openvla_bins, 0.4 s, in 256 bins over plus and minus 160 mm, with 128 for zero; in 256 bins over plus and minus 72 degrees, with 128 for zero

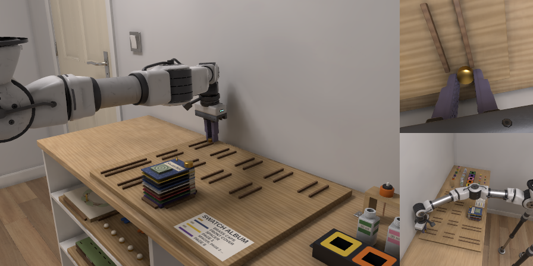R 42 14 1253, 7 93 36, -64 -23 73, 21. Base. Camera 448, -2 -95 -32

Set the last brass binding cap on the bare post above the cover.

127 110 119 128 128 128 0 128 128 128
